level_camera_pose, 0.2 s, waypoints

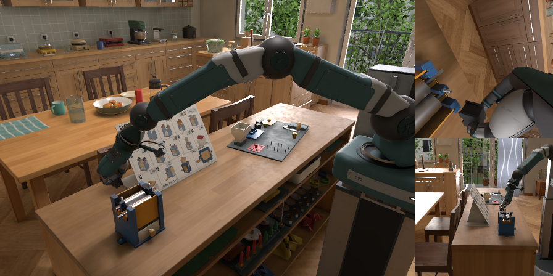R -274 469 734, -20 83 53, -72 25 -65, 9, tips 16 30 124, 16 63 126, 7 45 63. Base. Camera 1474, 0 42 91, 100 -1 0
R432617433480583553428525435009t500500500i500500500m500500500 B500500500

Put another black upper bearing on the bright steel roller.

R431621433479582553428524434000t500510497i501490497m500500501
